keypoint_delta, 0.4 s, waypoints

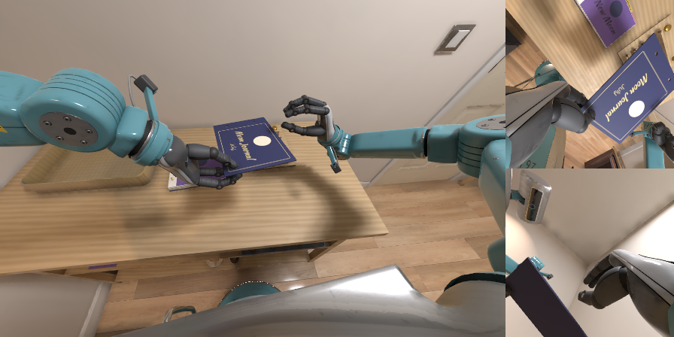R 87 245 344, -99 -9 -9, 8 -100 3, 17, tips 14 30 124, 19 62 125, 4 63 125. L -34 259 216, 93 27 26, 25 -96 11, 0, tips 19 -55 116, 21 -66 127, 4 -69 126. Base. Head -11 52. Camera 548, 0 79 62, 100 0 0

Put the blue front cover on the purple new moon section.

R535495510498516500501485501t501492500i502508500m500507500 L499515500474506557474506555t502485489i499514496m500500499
